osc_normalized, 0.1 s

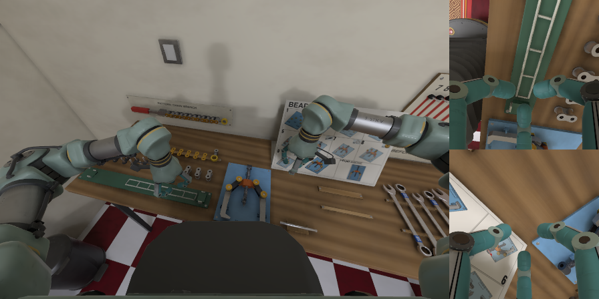R 475 -264 97, 0 0 -100, -11 99 0, 37, tips 0 -26 147, 23 13 147, -23 13 147. L 391 178 86, 0 0 -100, 86 50 0, 24, tips 0 21 133, 17 -10 133, -17 -10 133. Base. Head 0 46. Camera 120 -1 564, 69 0 -73, 0 -100 0

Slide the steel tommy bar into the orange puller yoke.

[0.022, -0.085, 0.000, 0.000, 0.000, 0.000, 0.47, 0.000, 0.000, 0.000, 0.000, 0.000, 0.000, 0.000, 0.000, 0.000, 0.000, -0.003, 0.000, 0.000, 0.000, 0.000, 0.66, 0.000, 0.000, 0.000, 0.000, 0.000, 0.000, 0.000, 0.000, 0.000, 0.000, 0.000, 0.000, 0.000, 0.000]
